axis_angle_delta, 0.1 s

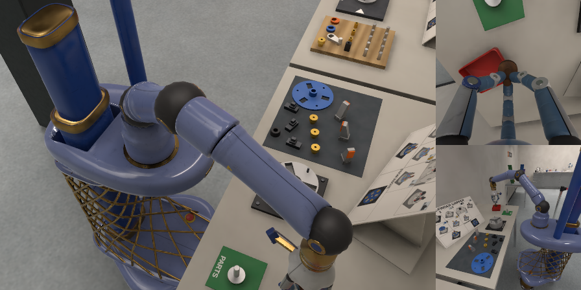R 576 -240 983, -1 0 -100, 71 70 -1, 8, tips 0 -14 146, 9 5 146, -11 6 146. Base. Camera 550 -569 1817, -27 56 -78, 91 42 -2

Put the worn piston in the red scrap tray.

position: 1.7 -4.2 -2.2; rotation: -0.25 -0.33 -0.91 2.8; gripper: 0.0; thumb: 0.0 1.2 -0.6; index: -1.5 -0.9 -1.0; middle: 1.5 -0.8 -0.9
base: 0.0 0.0 0.0
